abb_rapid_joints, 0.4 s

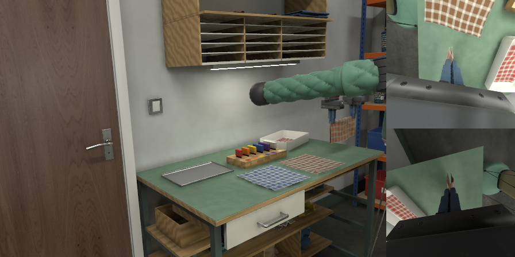R joints 86 77 -95 130 83 -84 -37, 560 -389 1001, 0 0 -100, -100 -1 0, 2. L joints 81 13 -90 113 81 -92 10, 559 -175 1001, 0 0 -100, 100 1 0, 3. Torso joints 736. Base. Camera -427 1423 1346, 81 -55 -19, -57 -82 -6
T_ROB_R: MoveAbsJ [86.2,77.0,-94.8,130.3,83.2,-84.1,-37.1], vmax, fine, tool0;
T_ROB_R: g_MoveTo 2.4;
T_ROB_L: MoveAbsJ [81.4,13.0,-89.7,113.1,81.2,-91.6,10.4], vmax, fine, tool0;
T_ROB_L: g_MoveTo 3.0;
Set_torso [735.7];
Set_base [0.0,0.0,0.0];

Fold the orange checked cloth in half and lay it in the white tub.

T_ROB_R: MoveAbsJ [86.2,75.5,-94.4,128.3,83.8,-84.2,-38.5], vmax, fine, tool0;
T_ROB_R: g_MoveTo 0.0;
T_ROB_L: MoveAbsJ [81.9,13.3,-89.9,111.9,81.6,-91.1,10.1], vmax, fine, tool0;
T_ROB_L: g_MoveTo 6.0;
Set_base [0.0,-0.1,0.0];
